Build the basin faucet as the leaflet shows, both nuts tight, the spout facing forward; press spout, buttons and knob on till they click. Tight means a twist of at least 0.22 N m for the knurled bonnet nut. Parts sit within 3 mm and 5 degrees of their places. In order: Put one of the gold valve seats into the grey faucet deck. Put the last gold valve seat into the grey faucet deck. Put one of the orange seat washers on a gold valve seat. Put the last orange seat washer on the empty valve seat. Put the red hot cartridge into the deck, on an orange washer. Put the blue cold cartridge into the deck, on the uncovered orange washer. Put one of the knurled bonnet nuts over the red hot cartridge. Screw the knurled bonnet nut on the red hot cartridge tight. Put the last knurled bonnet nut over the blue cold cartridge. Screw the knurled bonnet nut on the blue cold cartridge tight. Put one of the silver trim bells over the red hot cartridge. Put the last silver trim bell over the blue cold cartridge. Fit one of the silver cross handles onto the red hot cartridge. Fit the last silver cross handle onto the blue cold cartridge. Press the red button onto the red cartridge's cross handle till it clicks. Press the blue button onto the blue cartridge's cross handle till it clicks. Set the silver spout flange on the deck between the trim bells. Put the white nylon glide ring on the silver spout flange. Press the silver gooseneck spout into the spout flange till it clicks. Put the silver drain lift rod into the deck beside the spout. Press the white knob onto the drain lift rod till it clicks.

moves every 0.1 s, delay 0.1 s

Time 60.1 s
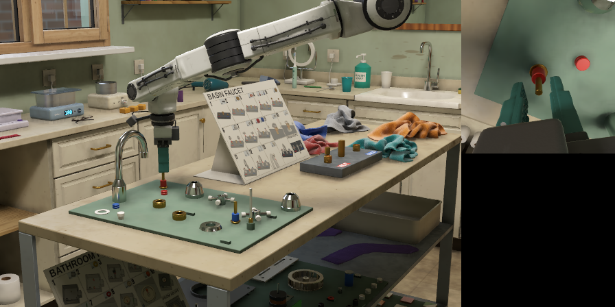C513 R452621699500600500509500400027e498532637

R501516500
R500516500
R500513500
R500510500
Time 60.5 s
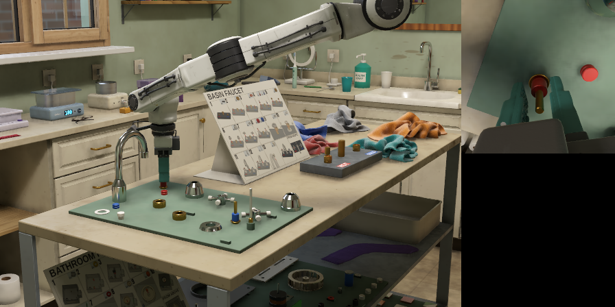C513 R452628699500600500509500400027e500537639

R500506500
R501504500
hold
hold
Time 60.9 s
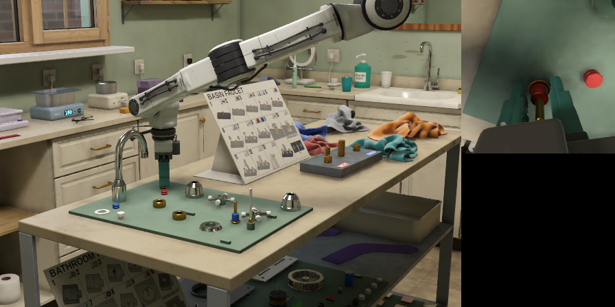C513 R452631699500600500509500400027e500539641

R500500500500501500482
hold
hold
hold
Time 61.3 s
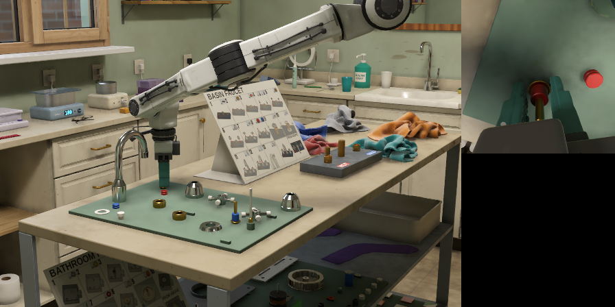C513 R452631699500600500508500400024e500539641

hold
hold
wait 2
R501491500
R502482500500499500500e495486492
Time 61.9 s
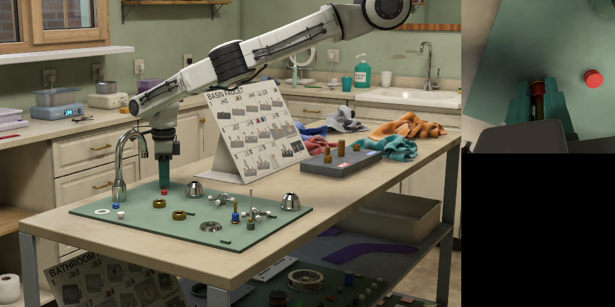C513 R452631699500600500508500400017e500539641

R509474501
R520471504500498500500
R533472507500497499500
R542475509500497499500e495482485
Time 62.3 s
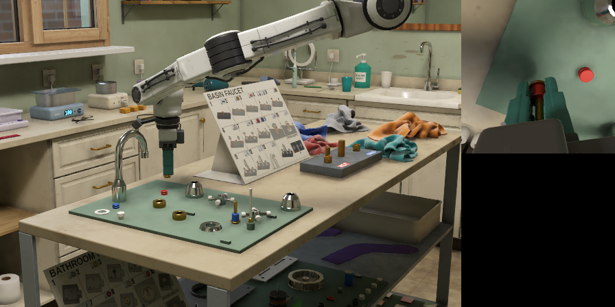C513 R456621700499600500510500401017e498532635

R547480512500497499500
R549484514500496499500
R550488515500496499500
R549490516500496499500e498493506
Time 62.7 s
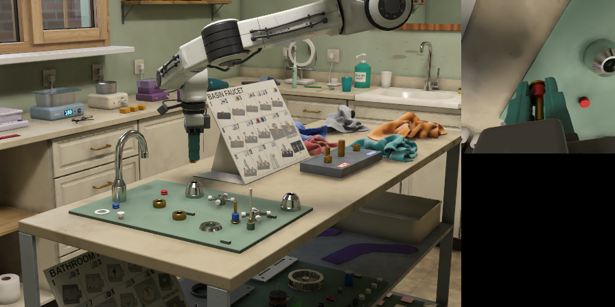C513 R476612705500600500515500401017e497526629

R549492517499496499500
R550493518499496500500
R550494519500497500500
R549495519500497500500
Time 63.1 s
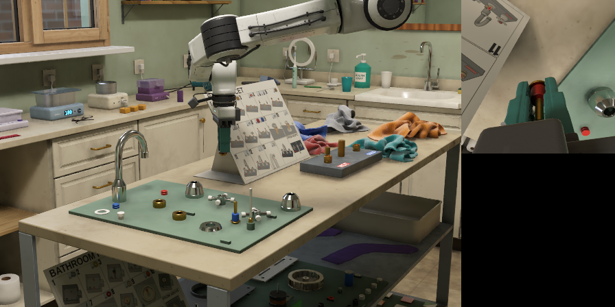C513 R497609712500600500522500402017e496524633

R549496520500496499500e501503525
R549497520500496499500e502502529
R549498520500496500500e504505532
R548499521500496500500e506507534
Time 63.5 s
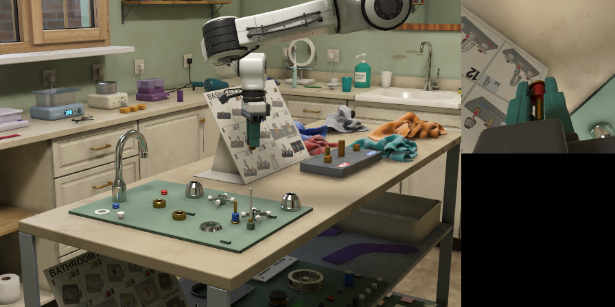C513 R518607720500600500527500404017e496525644

R548499522500496500500e508508537
R548499523500496499500e510508538
R547500523500496499500e513508540
R547501524500497500500
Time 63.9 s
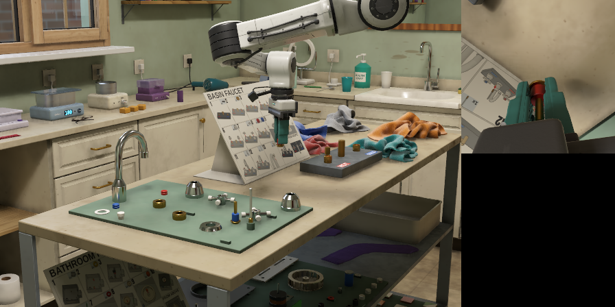C513 R539607730500600500533500405017e500528660

R546502524500497500500
R546502525501496500500
R545504526501496500500
R543507526500496500500e527508540
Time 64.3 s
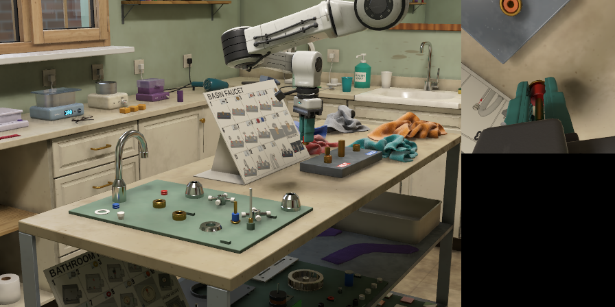C513 R559607740500600500538500407017e508533678

R537510523500497500500
R529513519500497500500
R517515512
R508514506501499500500
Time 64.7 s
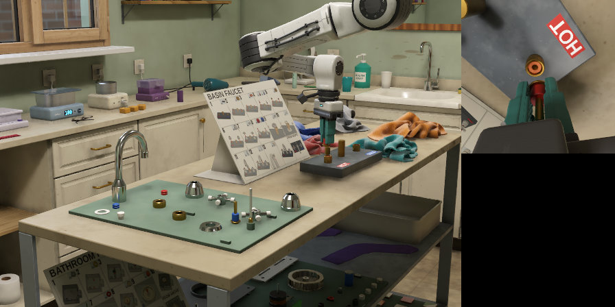C513 R575612750500600499543500410017e519537692

R502508502
hold
hold
hold
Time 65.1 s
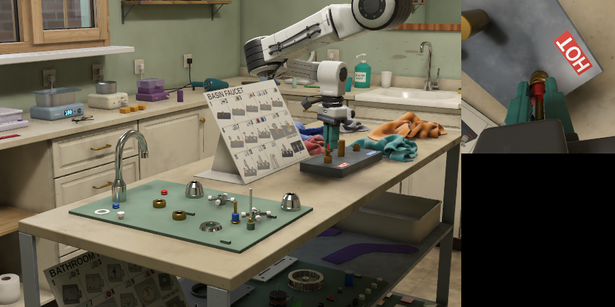C513 R577616752500600500543500410017e522539694

R499500499
R498502499
R497504498499500501500
R496504498
R497504499
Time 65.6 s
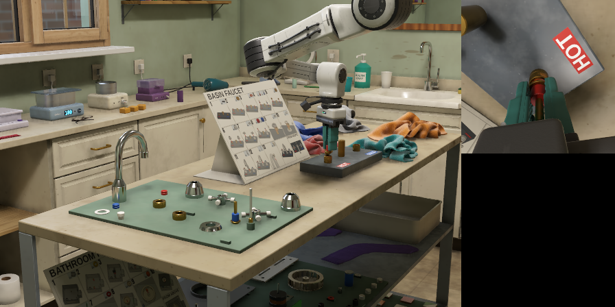C513 R577617751499600499543500410017e521539693

R498504499
R500503500
R500503500
R500503500
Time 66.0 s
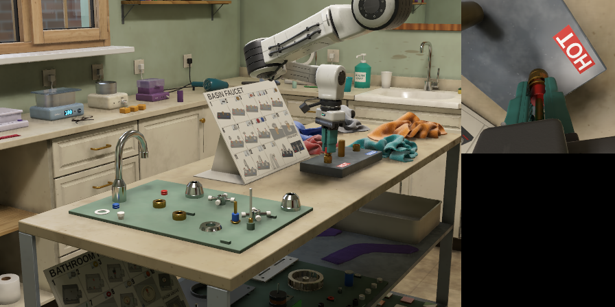C513 R576619751499600499543500410017e521540693

R500502500
R500501500
R500502500
hold
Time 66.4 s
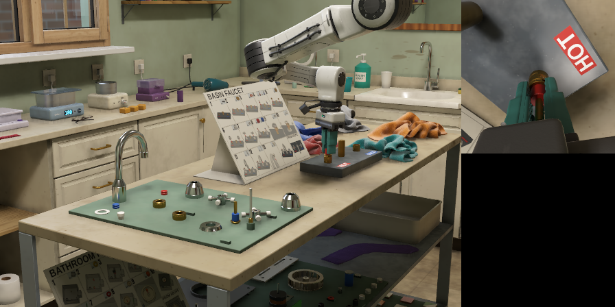C513 R576620751499600499543500410017e522541693

hold
hold
hold
R500500499
R500501499
hold
hold
R500500500
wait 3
R500500500500500500513
hold
hold
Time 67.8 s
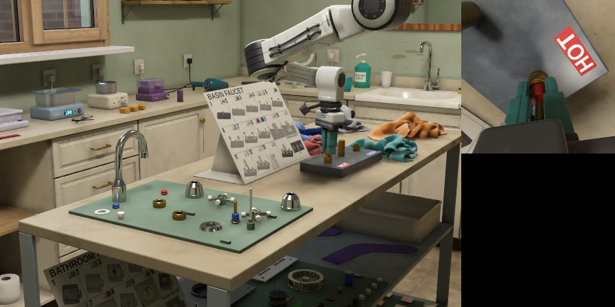C513 R576620751499600499543500410017e522541693

hold
hold
hold
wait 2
R500492499
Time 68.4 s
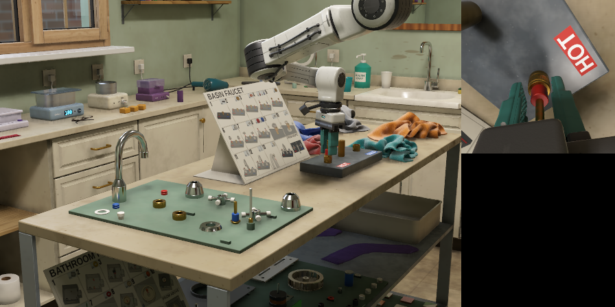C513 R576620751499600499543500410030e522541693

R500484499
R500475500
R500469499500499500503
R497468494
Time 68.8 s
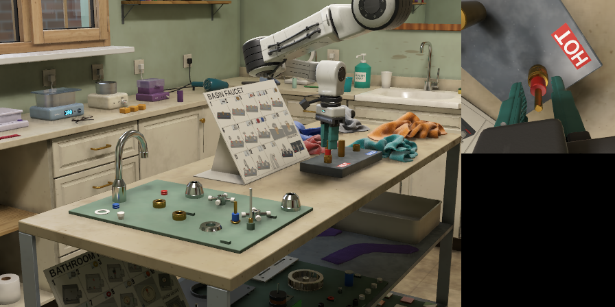C513 R576614751499600500543500410030e520538693

R492473487500498500500e486484491
R484479477500495500500
R477485467499493500500
R473491460499492500500
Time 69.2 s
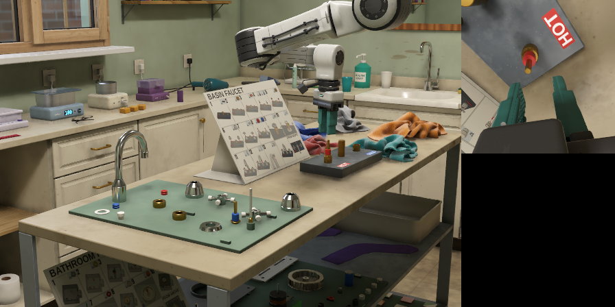C513 R572602745499600500547500412033e514532688

R472495457500491500500e475496454
R471498456500490500500e477495451
R471499456499490500500
R472500455499490500500
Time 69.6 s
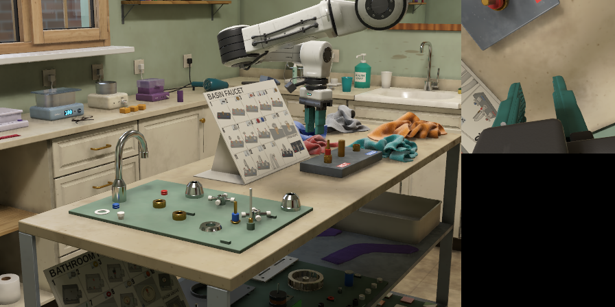C513 R560599727499600500559501419033e503531668

R472501455500490500500
R472502455500490500500
R472502456499490500500e495493443
R473502456499490500500e498490441
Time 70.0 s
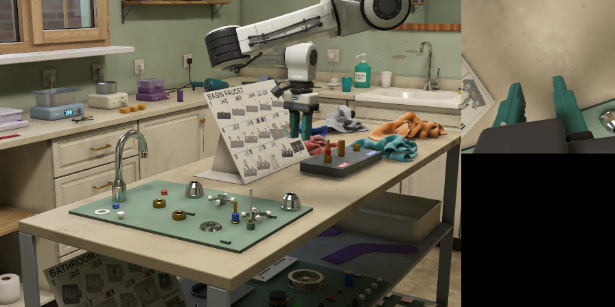C513 R547600708499600500570501429033e498530643

R473503455500490500500e503489439
R473503455500490500500
R473503455499490500500
R473504455500490500500
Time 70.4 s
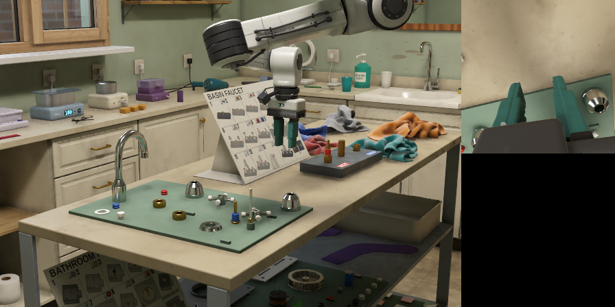C513 R536601688499600500580500441033e499526616

R473504454500490500500
R474504454500490500500
R475505455500490500500
R475505454500490500500
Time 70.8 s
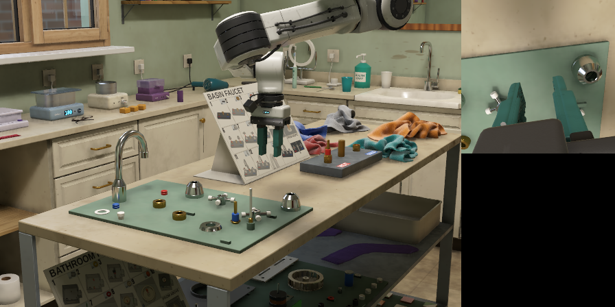C513 R524603668500600500589500454033e508521590

R476506454500490500500e537500455
R477507453499489500500e538503459
R477508453499489500500e537503465
R478510454500490500500e540509468
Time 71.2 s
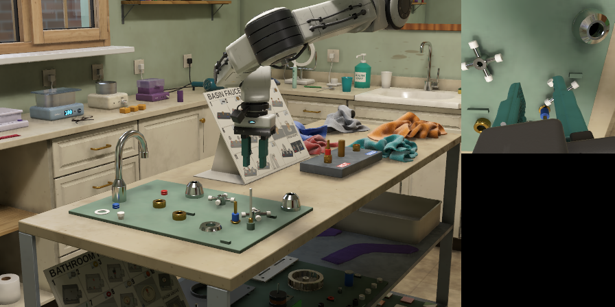C513 R514606648500600500595500468033e524520571

R480512455500491500500e538512474
R485515461500491500500e529508482
R489517470500492501500
R493517481500495501500
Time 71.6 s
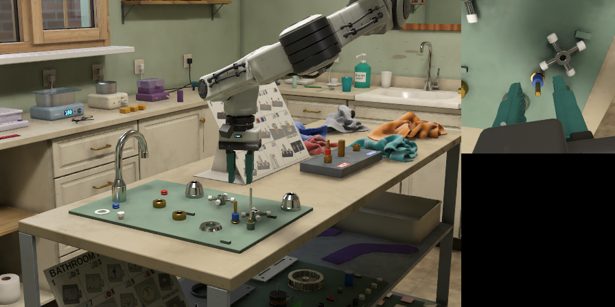C513 R505611629501600500598499482033e539523560

R497515491500497500500
R499509497
hold
hold
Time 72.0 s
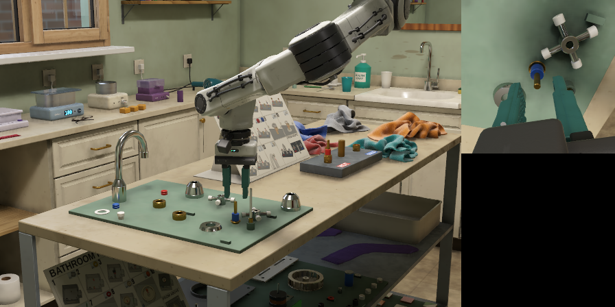C513 R503617624500600500599500488033e542526558

hold
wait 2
R500499501
hold
hold
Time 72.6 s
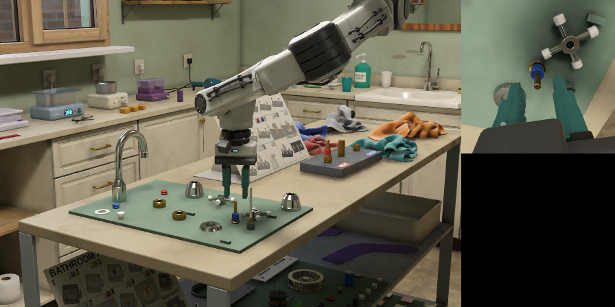C513 R503617624500600500599500487033e542526558

hold
R500503499
R499508497
R499515498
R500520500
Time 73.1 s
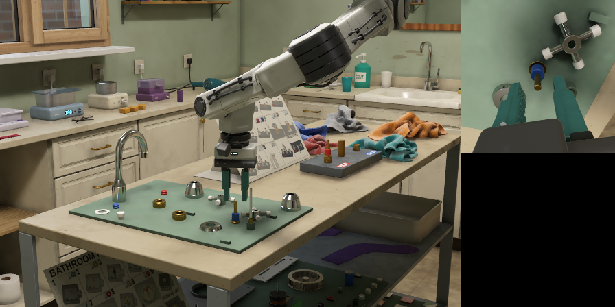C513 R503620623500600500599500488033e542527558

R500520500
R501518500
R500514500
R500509500
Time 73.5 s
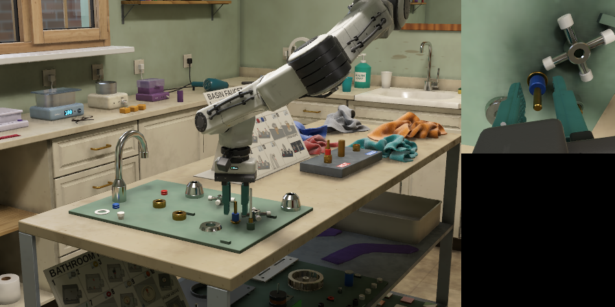C513 R503628623500600500599500487033e542533560

R500506500
R500504500
hold
hold
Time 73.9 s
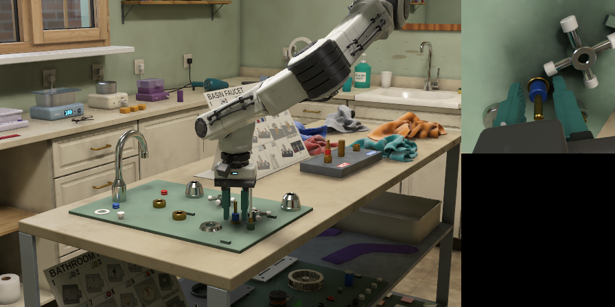C513 R503631623500600500599500488033e542535561

R501500500500500500477
hold
hold
hold
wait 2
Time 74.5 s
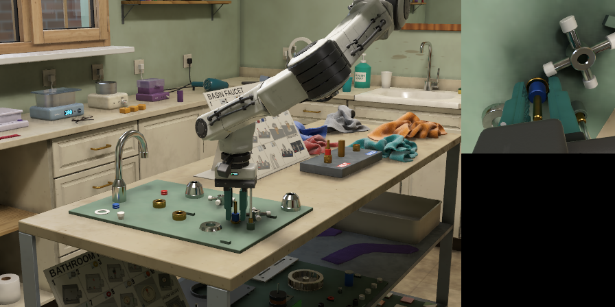C513 R503631623500600500599500488019e543535561

hold
hold
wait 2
R500491501
R500482504
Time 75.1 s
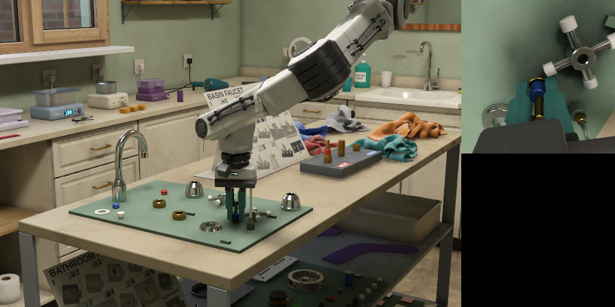C513 R503630623500600500599500488017e543535561

R502476514500501500500
R504475528500503500500
R508477539500504500500
R511480546500505500500e471500521
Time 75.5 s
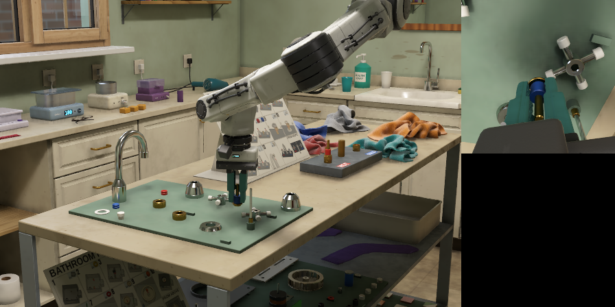C513 R504620632500600500599500485017e539531562

R514484549500506500500e467502527
R516486551500507500500
R518488551500507500500
R519489550500507500500
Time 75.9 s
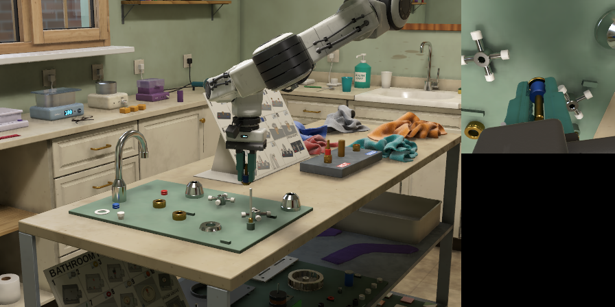C513 R510613653500600500597500476017e526532573

R520491549500508499500
R521491549500508499500
R522491550501508500500
R524492549501508500500
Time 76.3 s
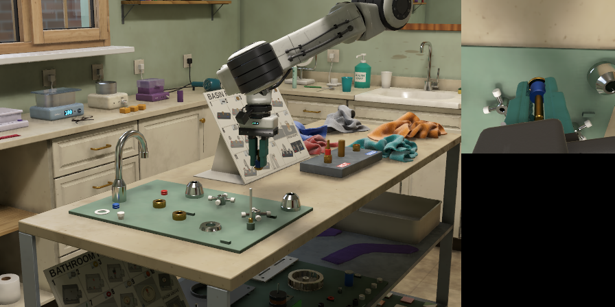C513 R519609675500600500593499464017e513537591

R524493548500508500500e480507555
R525494548500507500500e483506558
R525494548500507500500
R526494547501508500500
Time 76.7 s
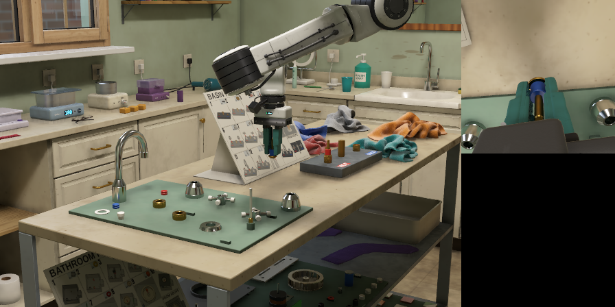C513 R530607696500600500589500454017e504541615

R527494547501508500500
R527495547500507500500
R528495546500507500500
R529496545501508500500e507499557
